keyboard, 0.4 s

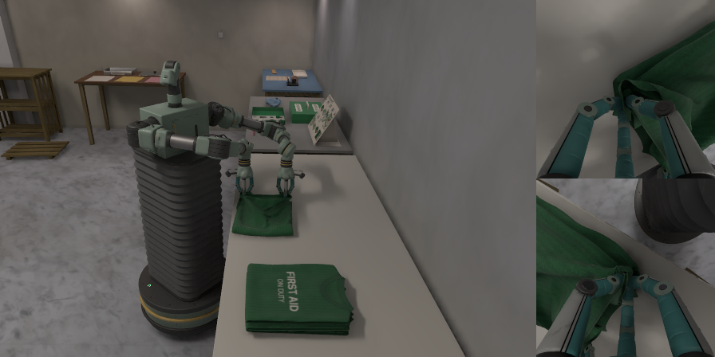R -97 940 1715, 0 98 -18, 1 18 98, 3, tips 0 -9 146, 5 8 145, -6 7 145. L 110 940 1715, 0 98 -18, 0 -18 -98, 3, tips 0 9 146, 6 -8 145, -6 -7 145. Base. Camera 983, 1 44 90, 100 -2 0

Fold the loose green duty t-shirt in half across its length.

R> f1 w1 x3 L> f1 x3 thumb 0 10 5 index 9 -5 2 middle -9 -5 2
